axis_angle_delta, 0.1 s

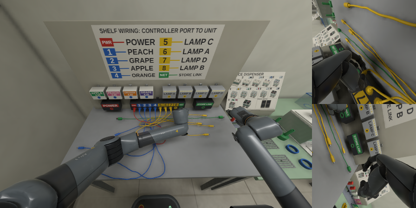R 480 -465 141, 26 -53 -81, 96 22 17, 16, tips 17 24 107, 26 68 109, 6 44 75, -13 41 67. L 620 -165 49, 78 32 -54, -13 93 36, 0, tips 14 -35 107, 25 -56 111, 6 -44 64, -13 -42 57. Base. Camera 132 -3 617, 71 -2 -70, -3 -100 0

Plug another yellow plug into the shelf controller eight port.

right position: 0.0 0.0 0.0; gripper: 1.6; thumb: 0.0 -0.1 0.0; index: 0.0 0.0 0.0; middle: 0.0 0.0 0.0; ring: 0.0 0.0 0.0
left position: 0.6 0.2 0.3; rotation: 0.83 -0.02 0.55 1.8; thumb: 0.7 -2.1 -1.1; index: -0.2 2.2 -1.7; middle: 0.0 0.0 0.0; ring: 0.0 0.1 0.0
base: 0.0 0.0 0.0
